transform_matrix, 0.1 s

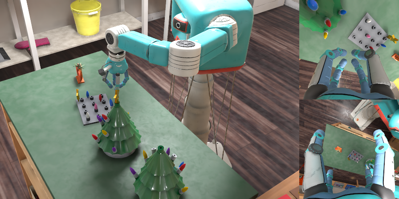R 340 -120 489, 0 0 -100, 1 100 0, 126, tips 0 -73 123, 72 0 123, 0 72 123, -72 0 123. L 449 268 172, 8 -2 -100, 100 3 8, 20, tips 0 17 123, 16 0 123, 0 -16 123, -17 0 123. Base. Camera 534 1375 970, -15 -77 -62, -98 18 1
right matrix: -1.000 0.011 -0.001 0.340 0.011 1.000 0.001 -0.120 0.001 0.001 -1.000 0.489; gripper: 0.126; thumb: 0.000 -0.073 0.123; index: 0.072 0.000 0.123; middle: 0.000 0.072 0.123; ring: -0.072 0.000 0.123
left matrix: -0.031 0.996 0.083 0.449 0.999 0.033 -0.021 0.268 -0.024 0.082 -0.996 0.172; gripper: 0.020; thumb: 0.000 0.017 0.123; index: 0.016 0.000 0.123; middle: 0.000 -0.016 0.123; ring: -0.017 0.000 0.123
base: 0.000 0.000 0.000

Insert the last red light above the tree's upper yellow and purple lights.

right matrix: -1.000 0.011 -0.003 0.340 0.011 1.000 0.001 -0.120 0.003 0.001 -1.000 0.489
left matrix: -0.006 0.999 0.052 0.471 1.000 0.006 -0.013 0.227 -0.013 0.052 -0.999 0.146
